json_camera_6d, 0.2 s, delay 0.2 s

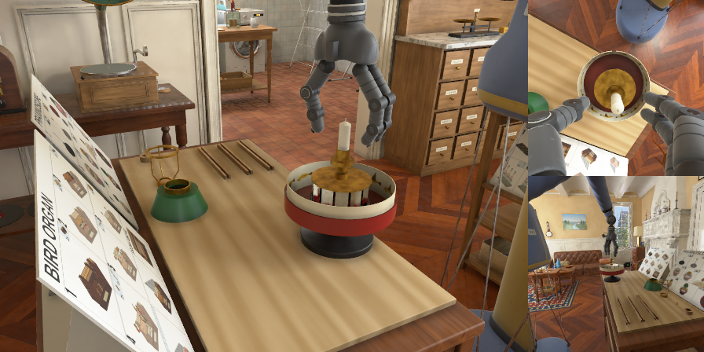R 142 -87 786, 5 91 40, 76 22 -61, 88, tips 0 -56 177, 15 55 178, -15 54 178. Camera 493, 0 -91 -42
{"arm": {"position": [0.142, -0.087, 0.786], "rotation": [0.645, -0.342, 0.684, 0.762, 0.224, -0.607], "gripper": 0.088, "thumb": [0.000, -0.056, 0.177], "index": [0.015, 0.055, 0.178], "middle": [-0.015, 0.054, 0.178]}}

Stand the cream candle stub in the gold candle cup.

{"arm": {"position": [0.096, -0.119, 0.803], "rotation": [0.585, -0.354, 0.729, 0.809, 0.202, -0.551], "gripper": 0.088, "thumb": [0.000, -0.055, 0.177], "index": [0.015, 0.055, 0.178], "middle": [-0.015, 0.055, 0.178]}}
